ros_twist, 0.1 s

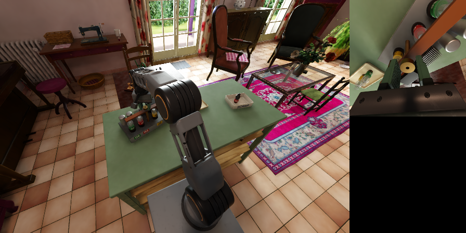R 573 78 167, 1 0 -100, 41 91 0, 34. Base. Camera 14 135 652, 63 -27 -72, -39 -92 0

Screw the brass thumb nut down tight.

twist: {linear: {x: 0.000, y: 0.000, z: 0.000}, angular: {x: 0.03, y: 0.04, z: 2.08}}
gripper: {position: 0.034}
cmd_vel: {linear: {x: 0.000, y: 0.000}, angular: {z: 0.00}}
